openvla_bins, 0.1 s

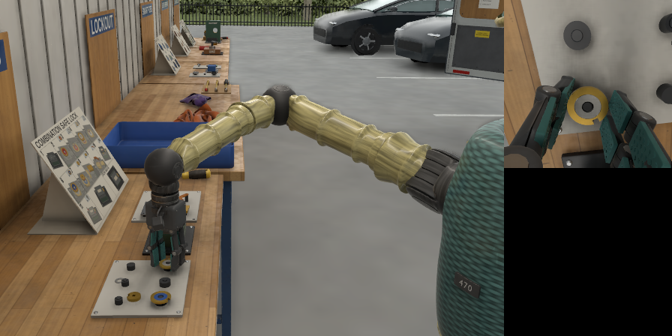R -201 215 1254, -1 94 33, -93 -14 35, 42. Base. Camera 660, 2 -94 -33

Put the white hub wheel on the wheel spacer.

128 123 126 128 128 128 82 128 128 128
